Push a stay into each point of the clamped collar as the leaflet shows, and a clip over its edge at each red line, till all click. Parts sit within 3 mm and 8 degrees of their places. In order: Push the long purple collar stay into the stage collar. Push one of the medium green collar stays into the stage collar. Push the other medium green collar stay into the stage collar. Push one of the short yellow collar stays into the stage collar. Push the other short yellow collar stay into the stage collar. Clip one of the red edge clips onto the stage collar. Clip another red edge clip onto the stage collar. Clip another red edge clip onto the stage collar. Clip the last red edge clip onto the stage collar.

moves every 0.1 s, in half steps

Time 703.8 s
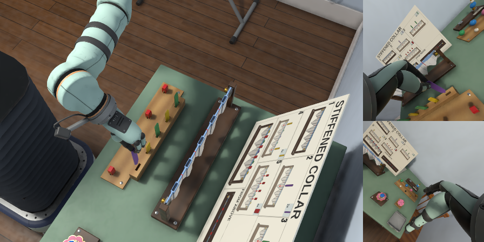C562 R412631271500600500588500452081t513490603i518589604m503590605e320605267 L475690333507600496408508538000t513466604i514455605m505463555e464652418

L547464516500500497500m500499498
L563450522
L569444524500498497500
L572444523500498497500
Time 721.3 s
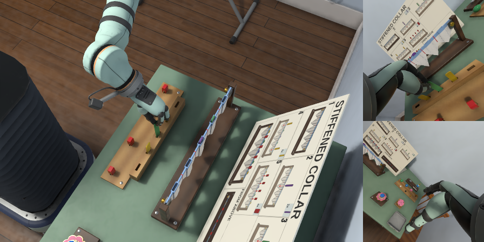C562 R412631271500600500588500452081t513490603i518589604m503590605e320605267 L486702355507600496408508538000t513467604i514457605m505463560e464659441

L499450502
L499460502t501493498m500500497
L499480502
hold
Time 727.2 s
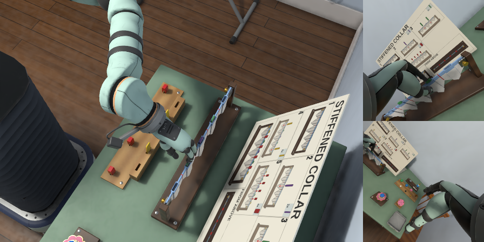C562 R412631271500600500588501452081t513490603i518589604m503590605e321605267 L501692329514599492408516535008t513475604i513446606m506463562e463657415

L470480523502502504500i501503500
L448496539504502505500i500500499
L432518552504502505500
L428534554504500508500i499498500
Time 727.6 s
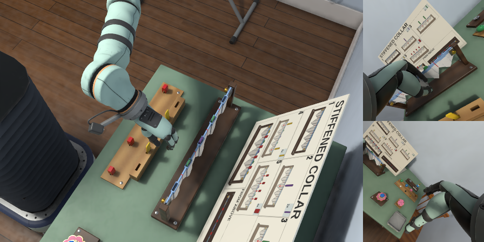C562 R411630271500600500588500452081t513490603i518589604m503590605e320605267 L489693337511599493408513537007t513475604i513448605m506464563e465657423

L436544550506500509500e501512537
L456552535i500499500e498516523
L475554519502502504500
L487544508
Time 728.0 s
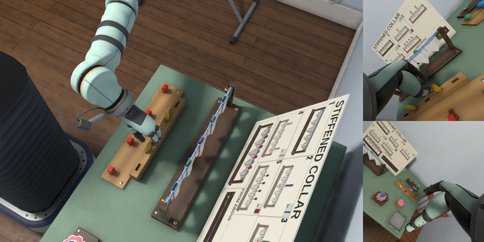C562 R412631271500600500588500452081t513490603i518589604m503590605e320605267 L481705344507600495408509538007t513475604i513447605m506464563e464661430

L495530504502500501500
L499514502
hold
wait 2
Lt500495500i500504500
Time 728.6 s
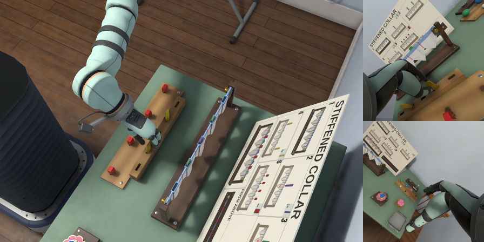C562 R412631271500600500588500452081t513490603i518589604m503590605e320605267 L481708344507600496408508538008t513475604i513447605m506464563e464663430

hold
Lt500495500i500504500
Lt500495500i501505500
Lt500495500
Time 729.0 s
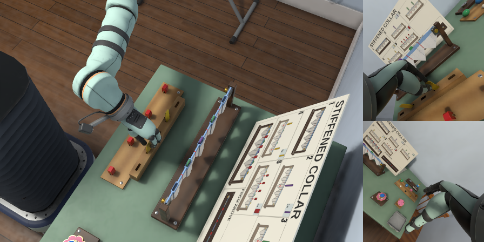C562 R412631271500600500588500452081t513490603i518589604m503590605e320605267 L481708344507600496408508538000t513470605i513451605m506464563e464663430

Lt500495500i501505500
Lt500495500i500505500
hold
Lt501496498i501504498m500500499
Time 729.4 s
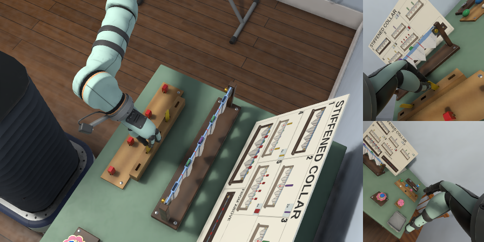C562 R412631271500600500588500452081t513490603i518589604m503590605e320605267 L481708344507600496408508538000t512466605i513454606m506464563e464663429

Lt501492496i502508496m500500497
L499486502
L499466502t501491497i501509497m500500497
L498454503m500500497
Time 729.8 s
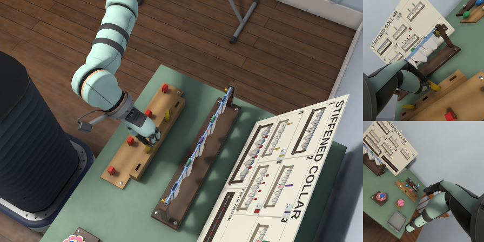C562 R412631271500600500588500452081t513490603i518589604m503590605e320605267 L481705344507600496408508538000t513465604i514455605m506464560e464662430

L498450503
L499460502
L499478502m500500497
hold
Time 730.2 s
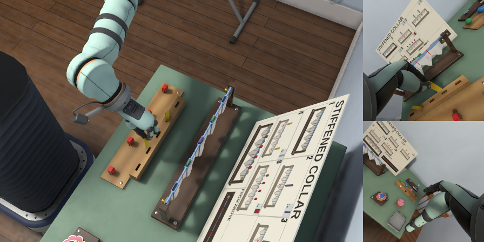C562 R412631271500600500588500452081t513490603i518589604m503590605e320605267 L481697344507600496408508538000t513466604i514455606m506464557e465657429

hold
L506486487m500500498
L513470470
L523452450498498499500
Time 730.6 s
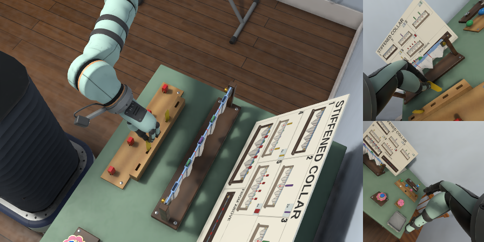C562 R412630271500600500588500452081t513490603i518589604m503590605e320605267 L482694341507600496408508538000t513466604i514455606m506464554e465656426

L531440434498498496500m500499499
L535434429
L535436429498498496500
L537452433
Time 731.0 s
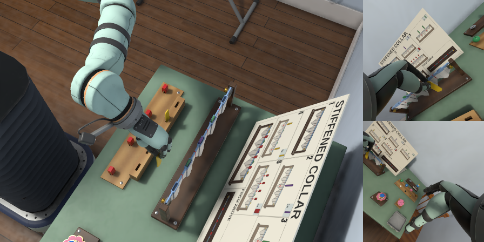C562 R412631271500600500588500452081t513490603i518589604m503590605e320605267 L490682325509600496407509536000t513466604i514455606m506463553e462650410

L537470440
L531490456
L524504473498500496500
L512504489
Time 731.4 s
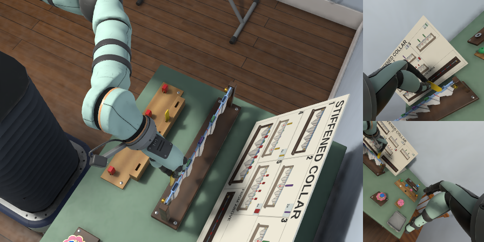C562 R412631271500600500588500452081t513490603i518589604m503590605e320605267 L496679315509600496407510536000t513466604i514455606m506463553e458648398

L504500501
hold
L498498503498500499500
hold
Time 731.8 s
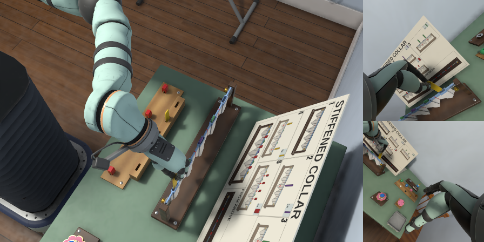C562 R412631271500600500588500452081t513490603i518589604m503590605e320605267 L498680314510599495407511536000t513466604i514455606m506463553e458648398

L499498502
L499502502
L498506503
L498508503
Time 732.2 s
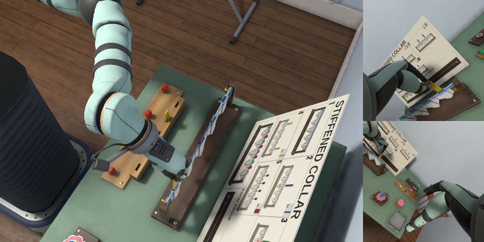C562 R412631271500600500588500452081t513490603i518589604m503590605e320605267 L498681313510599495407512536000t513466604i514455606m506463553e458649398

L498514503
L498524503
L498538503
L499546504
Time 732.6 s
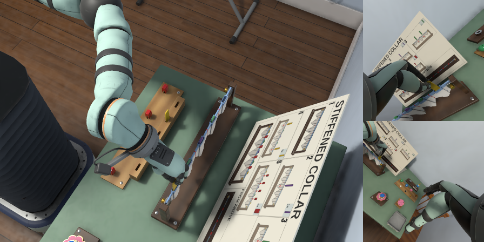C562 R412631271500600500588500452081t513490603i518589604m503590605e320605267 L497687313510599495407512536000t513466604i514455606m506463553e458653398

L499536504
L499524504
L498510503
hold
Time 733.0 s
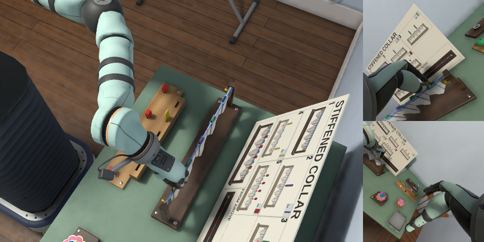C562 R412631271500600500588500452081t513490603i518589604m503590605e320605267 L498693314510599495407512536000t513466604i514455606m506463553e458656399

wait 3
Lt501496499i501504499
L498498503t500501500i500501500
Li500499500
Lt500502500i500499500
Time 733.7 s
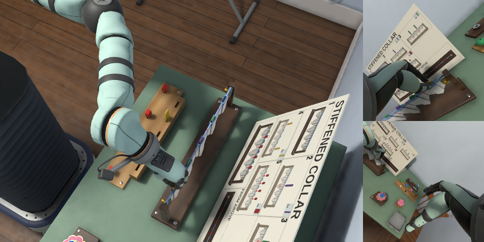C562 R412631271500600500588500452081t513490603i518589604m503590605e320605267 L497694314510599495407512536000t512467605i514455606m506463553e458656399

L499492502498500499500t500502500i500498500
L497484500t500503500i499497500
L489480505498500496500t500507500i499492500m500500502
L481480509m500501506e505488511
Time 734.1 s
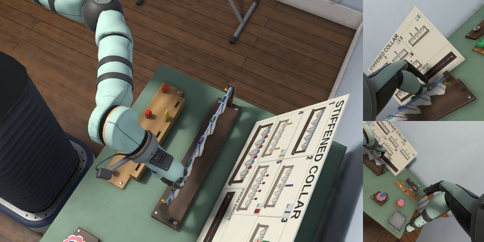C562 R412631271500600500588500452081t513490603i518589604m503590605e320605267 L497692313511599494408513536000t512470605i513452606m506463553e458655399

L482488512498500496500m500500504
L486496510m500500502
L493506507m499500502
L498512503
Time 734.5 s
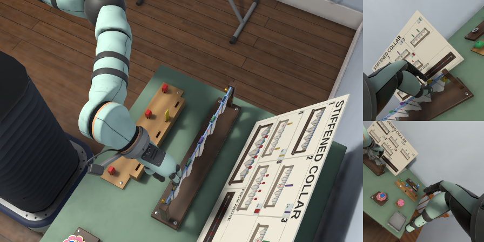C562 R412631271500600500588500452081t513490603i518589604m503590605e320605267 L494691315514599493408516536008t512475605i513446606m506463558e459655402

L499514502
L498516503m500500502
L498520503
L500524503i500501500m500500502
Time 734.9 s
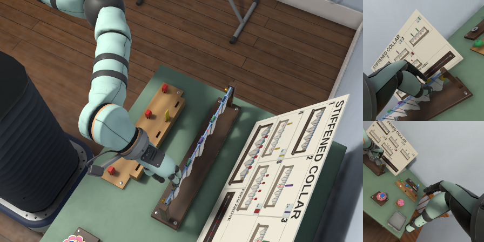C562 R411630271500600500588500452081t513490603i518589604m503590605e320605267 L494693315515599492408517536008t512475605i513445606m505463560e459656402

L502524501i500502499m500500502
hold
hold
hold
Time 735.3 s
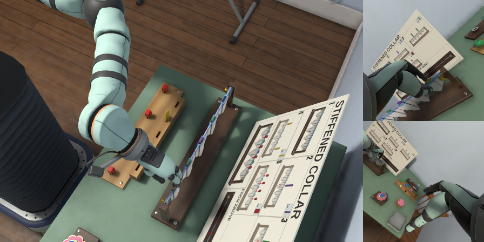C562 R411631271500600500588500452081t513490603i518589604m503590605e321605267 L494693315516598492408517535008t512475605i513445605m505463562e459656401

L500502503i500502501
L498486506
L498480520i500503501
L494478540
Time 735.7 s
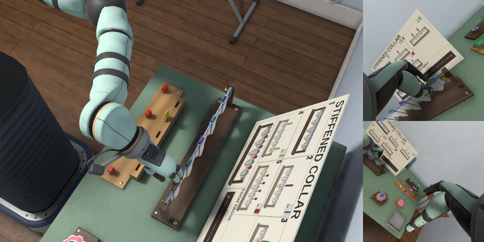C562 R412631270500600500588501452081t513490603i518589604m503590605e320605267 L494691316514599493408516536008t512475605i513446606m505463562e460655403

L490486571500500503500i500500499
L490496595502502504500i500499500
L493510605503502507500e518502596
L497520605503500507500i500499500e512502598
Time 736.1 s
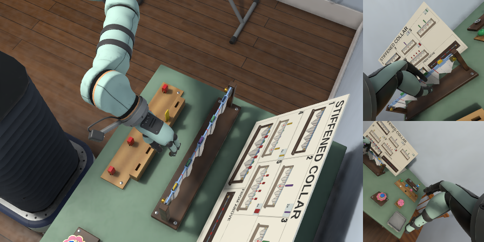C562 R411630271500600500588500452081t513490603i518589604m503590605e320605267 L492691334512599493408514537008t512475605i513446606m505463562e464655421

L500524605503500507500
L500524605504502508500
L498524601
L496526593502500504500
